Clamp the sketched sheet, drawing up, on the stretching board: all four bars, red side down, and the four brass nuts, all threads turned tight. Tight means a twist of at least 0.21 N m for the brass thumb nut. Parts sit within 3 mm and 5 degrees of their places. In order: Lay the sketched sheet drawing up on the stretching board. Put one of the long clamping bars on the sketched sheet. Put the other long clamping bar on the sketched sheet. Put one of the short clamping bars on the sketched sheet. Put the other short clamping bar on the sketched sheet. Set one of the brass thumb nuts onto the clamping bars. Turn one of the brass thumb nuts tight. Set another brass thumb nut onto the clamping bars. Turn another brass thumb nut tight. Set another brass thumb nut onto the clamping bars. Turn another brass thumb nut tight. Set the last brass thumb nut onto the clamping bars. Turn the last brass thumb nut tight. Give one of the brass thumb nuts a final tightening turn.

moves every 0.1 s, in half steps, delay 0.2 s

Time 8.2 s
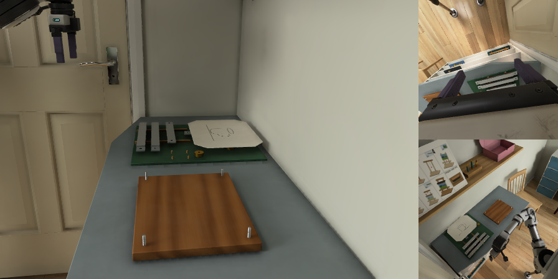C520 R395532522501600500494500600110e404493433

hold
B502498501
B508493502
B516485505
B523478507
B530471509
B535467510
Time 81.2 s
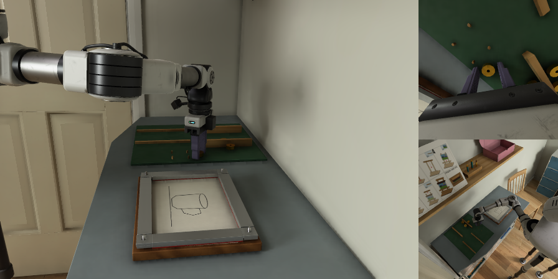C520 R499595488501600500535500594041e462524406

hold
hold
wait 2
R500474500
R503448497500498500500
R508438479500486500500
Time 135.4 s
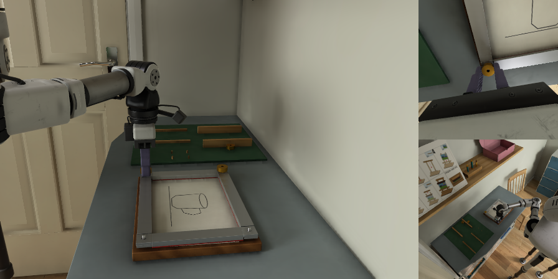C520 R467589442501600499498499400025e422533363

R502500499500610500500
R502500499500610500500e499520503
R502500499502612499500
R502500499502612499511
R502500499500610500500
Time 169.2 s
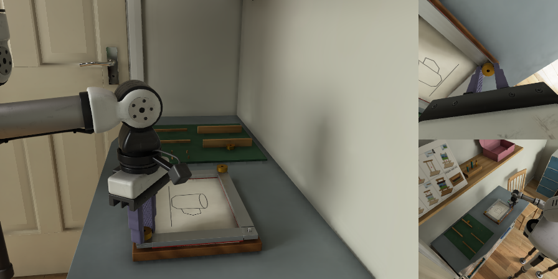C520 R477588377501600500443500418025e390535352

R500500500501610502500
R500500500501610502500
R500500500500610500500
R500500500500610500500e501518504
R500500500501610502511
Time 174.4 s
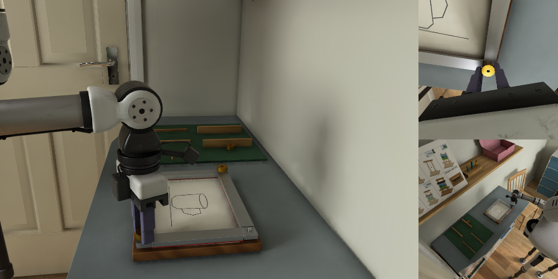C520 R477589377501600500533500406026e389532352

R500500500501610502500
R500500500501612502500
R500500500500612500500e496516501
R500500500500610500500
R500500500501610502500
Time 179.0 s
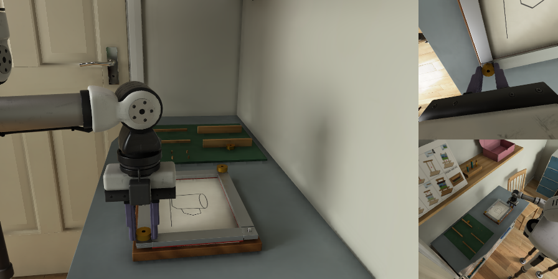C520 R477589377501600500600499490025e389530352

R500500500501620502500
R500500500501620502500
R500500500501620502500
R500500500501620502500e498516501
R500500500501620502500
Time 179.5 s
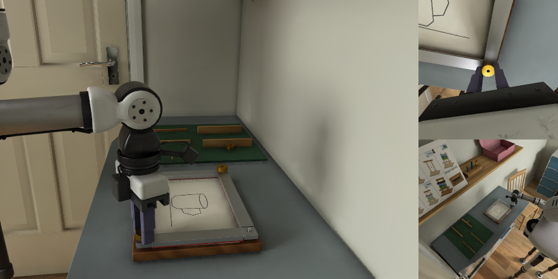C520 R477589377501600499535499406025e389532352

R500500500503620501500
R500500500503620501500
R500500500501620502500
R500500500501620502500e501516502
R500500500500620500500
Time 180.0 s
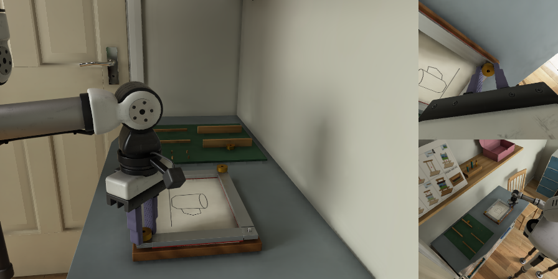C520 R477589377500600500430500428025e390535353

R500500500501620502500
R500500500501620502500e501520504
R500500500501620502511
R500500500501620502500
R500500500501604502500
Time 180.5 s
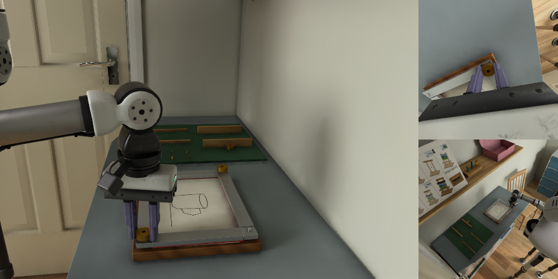C520 R477589377501600500405501532025e390540353

R500500500501522502500
R500500500500432500500
R500500500500388500500
R498500501500380500500e497488497
R500502500502380499500
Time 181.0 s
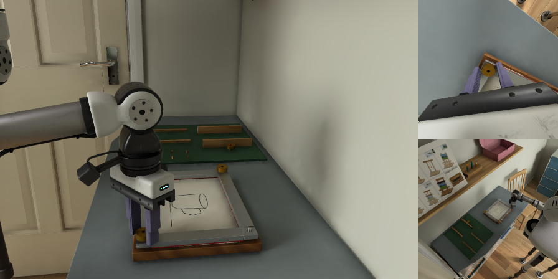C520 R477589377500600500413501548036e390539353

R500500500501380497500
R500500500499380498500
R500500500499380498500
R500500500500380500500e502492499
R500500500500380500500
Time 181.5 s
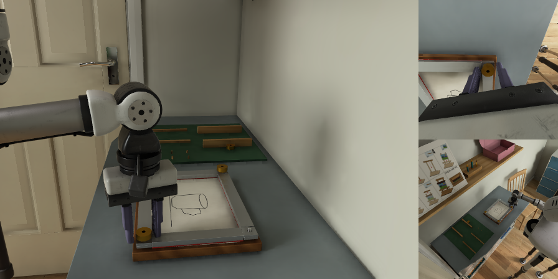C520 R477589377501600500419500442036e389535353

R501500502499380498500
R500500500499380498500
R500500500500380500500
R500500500500380500500e502492499
R500500500502380499500
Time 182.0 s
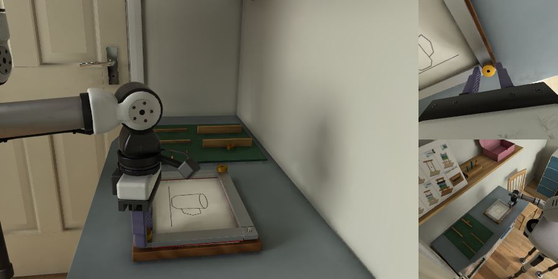C520 R477589377500600500517500401036e390532352

R500500500502380499500
R500500500499380498500
R500500500499380498500e500496500
R499500498500380500500
R500500500500380500500
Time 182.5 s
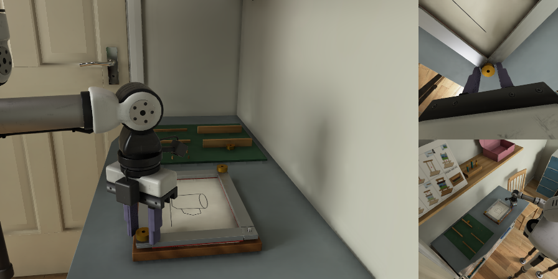C520 R477589377501600500596499473036e390530352

R500500500500380500500
R500500500502380499500
R500500500502382499500e500498500
R500500500499382498481
R500500500499380498500
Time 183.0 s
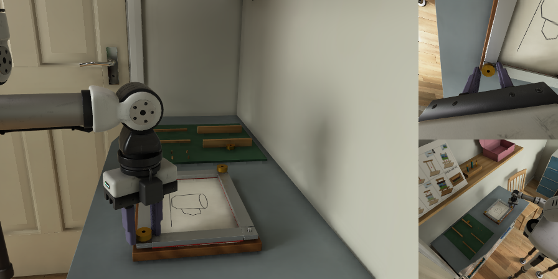C520 R477589377500600500566500575036e390528352

R500498500499388498500
R500500500500430500500
R500500500500474500500
hold
hold
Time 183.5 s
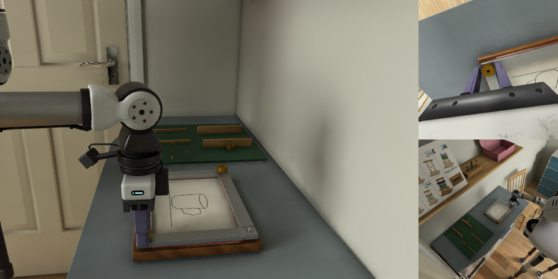C520 R477589377500600500485500599026e390526352

hold
hold
R500500500500550500500e503510501
R500500500500600500500
R500500500501618502500
R500500500501618502500
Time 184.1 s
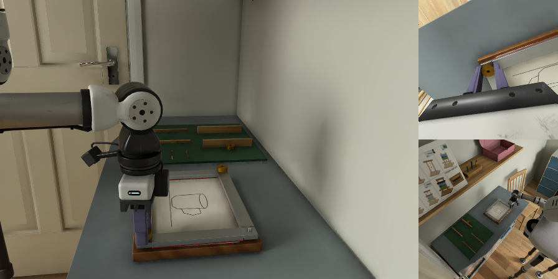C520 R477589377501600500521500598025e390528352

R500500500501618502500e500508500
R500500500501618502500
R500500500501618502500
R500500500501618502500e503510501
R500500500501620502500
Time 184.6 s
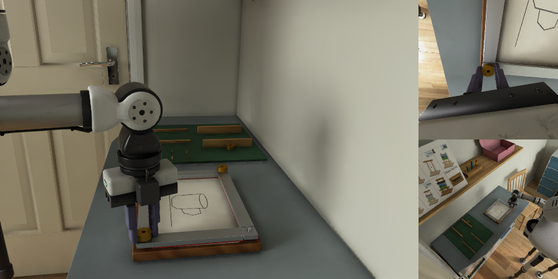C520 R477589377501600500597499526025e389529352

R500500500501620502500
R500500500501618502500
R500500500501618502500e503512501
R500500500501620502500
R500500500501620502500
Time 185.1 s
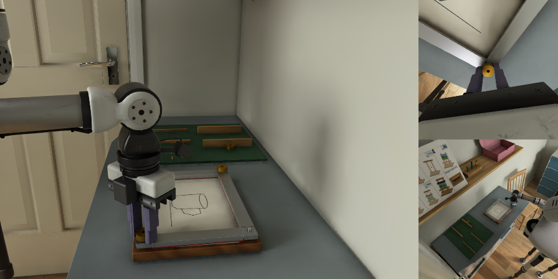C520 R477589377501600500566499425025e389531352

R500500500503620501500
R500500500503618501500e501516502
R500500500503618501500
R500500500503620501500
R500500500503620501500
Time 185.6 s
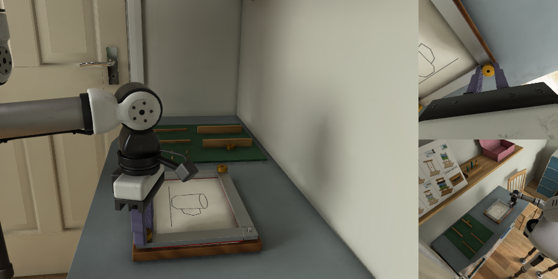C520 R477589377501600499462500408025e389534352

R500500500501620502500e501516502
R500500500501618502500
R500500500501618502511
R500500500501620502500
R500500500501604502500e503516503
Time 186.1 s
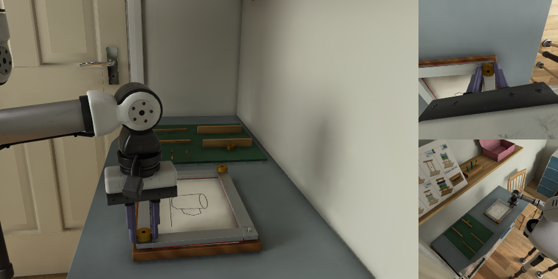C520 R477589377501600500400501493025e389538353

R500500500501522502500
R500502500500436500500
R500500500500394500500
R500500500500386500500
R501500502500386500500e499490498
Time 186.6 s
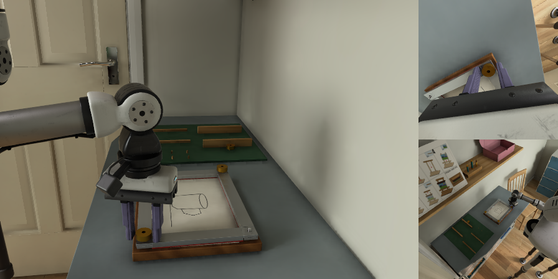C520 R477589377500600500400500491036e390538353

R498500501502386499500
R498500501502386499500
R500500500499386498500
R500500500499386498500
R500500500499386498500e500496500
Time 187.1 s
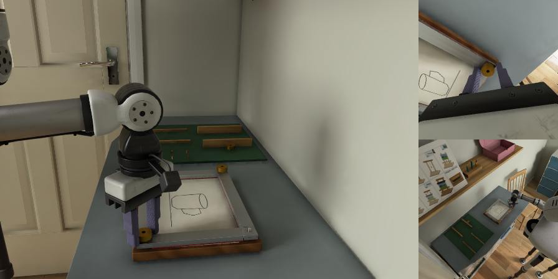C520 R477589377500600500460500408036e390534352

R500500500500386500500
R500500500500386500500
R500500500500386500500
R500500500502386499500
R500500500501386497500e500496500
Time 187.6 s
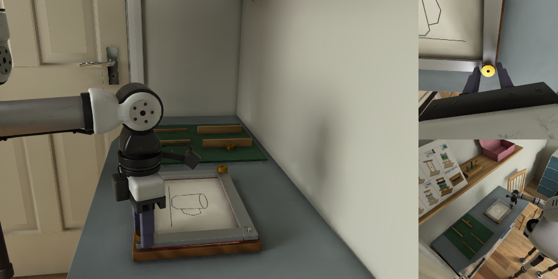C520 R477589377500600500561500421036e390531352

R500500500499386498481
R500500500500386500500
R500500500500394500500
R500500500500434500500
R500500500500476500500
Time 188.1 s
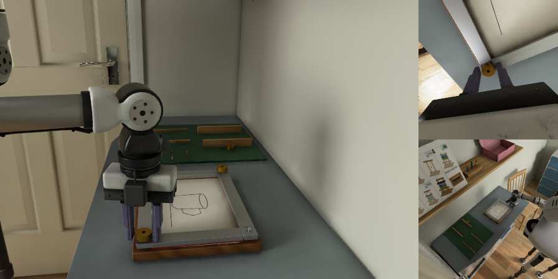C520 R477589377500600500599500513027e390529352

hold
hold
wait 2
R500500500500528500500e498512501
R500500500500556500500
R500500500500566500500
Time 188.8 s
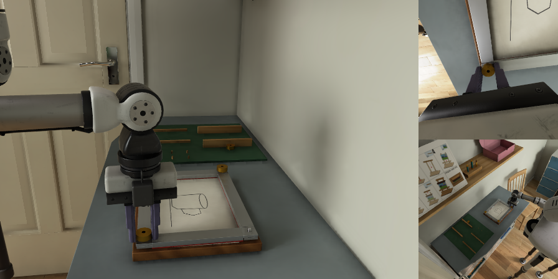C520 R477589377500600500599500516026e390530352

R500500500500566500500
R500500500500562500500
R500500500500558500500
R500500500500558500500
R500500500500558500500
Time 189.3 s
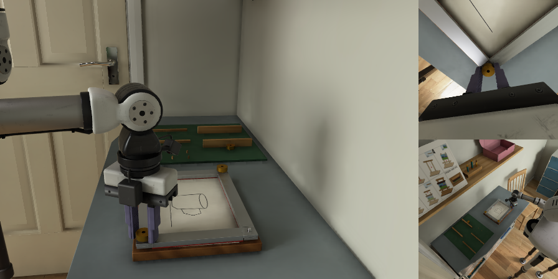C520 R477589377501600500591499458026e389531352

R500500500501556502500
R500500500501556502500
R500500500500556500500
R500500500500556500500e498512501
R500500500500556500500
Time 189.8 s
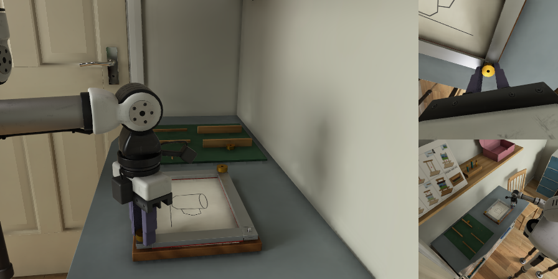C520 R477589377501600500557500418026e389531352

R500500500500558500500
R500500500501558502500
R500500500501556502500
R500500500500556500500
R500500500500554500500
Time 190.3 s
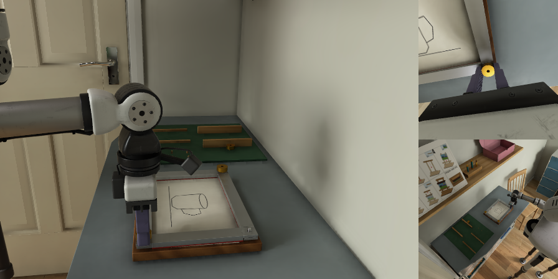C520 R477589377500600500508500400025e390533352

R500500500500542500500
R500500500500490500500
hold
hold
hold
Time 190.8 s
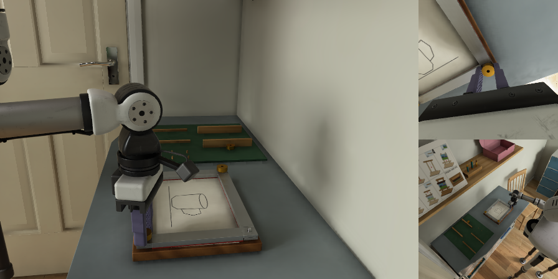C520 R477589377501600500492500400025e389533352

hold
R500500500500512500500
R500500500500524500500
R500500500500522500500
hold
hold
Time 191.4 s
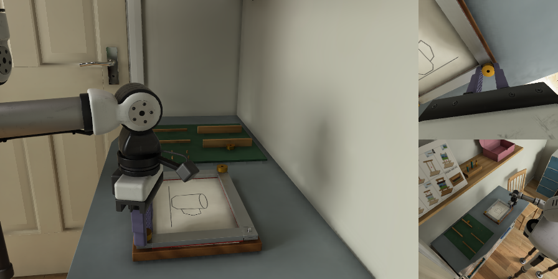C520 R477589377501600500483500401025e389533352

R500500500500502500515
hold
hold
hold
hold
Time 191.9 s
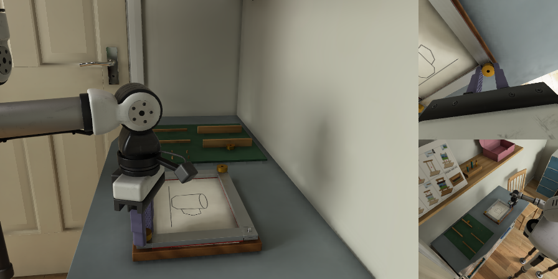C520 R477589377501600500481500402037e389533352

hold
R501480504500498500495
R504462513500494500500
R513468540500484500500
R524486568500470500500
R532496586500462500500
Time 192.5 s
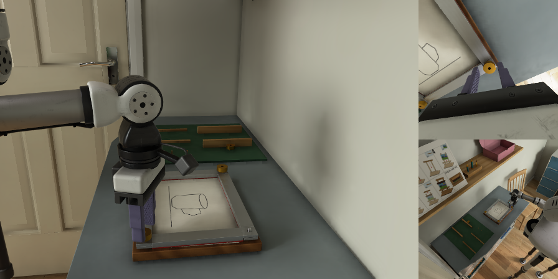C520 R478584379501600500484500401035e392530352

R535498596500458500500e571506517
R536498600500456500500
R534500600500454500500
R534500600500454500500
R536500600500456500500
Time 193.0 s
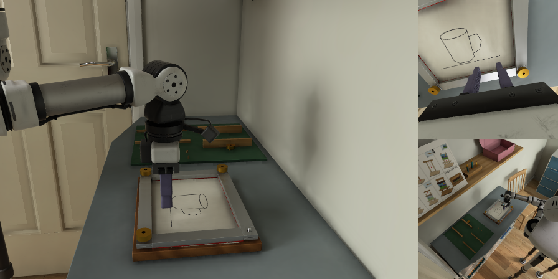C520 R487583404501600500522500402035e411530358

R536500600500456500500
R536500600502456499500
R536498600502456499500
R536498600500456500500
R534500600499456498500
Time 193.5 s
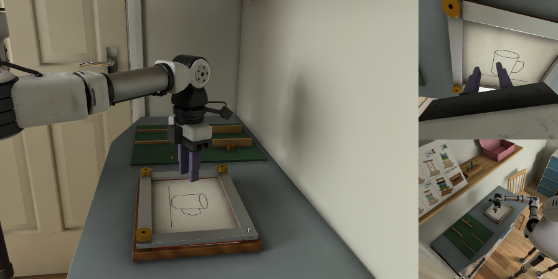C520 R496583431500600500560500420035e433528370

R534500600501454497500e567502567
R536498600502454499500e565506574
R536498600500456500500
R536500600500456500500
R536500600499456498500
